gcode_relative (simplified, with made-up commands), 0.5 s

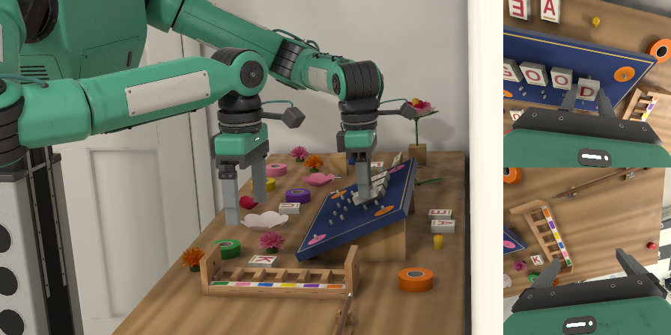R 516 -288 197, -1 -1 -100, 0 -100 1, 110. L 620 68 121, 3 1 -100, 11 -99 0, 37. Base. Camera 972 -1443 578, -35 90 -25, 94 34 -8

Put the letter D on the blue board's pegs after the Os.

T2 G91 G1 X4.0 Y-0.1 Z-9.9 A-0.1 B-0.4 C0.0 S27.2
